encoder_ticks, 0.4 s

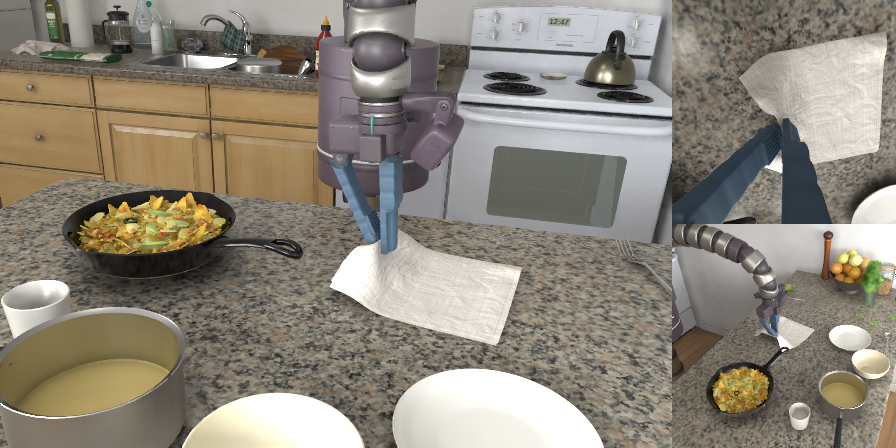R joints -38 26 20 6 -2 25 9, 696 144 970, 1 8 -100, 17 98 8, 2. Torso joints 358. Camera 1511 262 1349, -89 -21 -39, -24 97 3
1610,2349,2276,2114,2023,2329,2155,2,358

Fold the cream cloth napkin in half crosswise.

1609,2347,2277,2117,2020,2327,2156,0,358
